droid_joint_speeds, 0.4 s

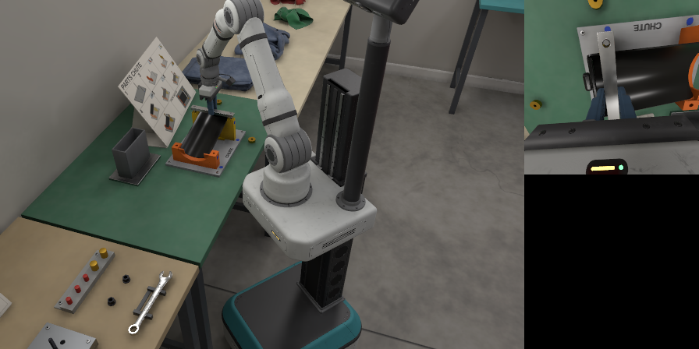R joints 91 33 105 0 42 139, 49 -523 135, 0 0 -100, 77 64 0, 19. Torso joints 577. Base. Camera 688 864 1134, -40 -64 -66, -85 53 0

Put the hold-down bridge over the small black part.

[0.00, 0.04, 0.01, 0.00, -0.05, 0.00, 1.00, 0.000, 0.000, 0.000, 0.000]
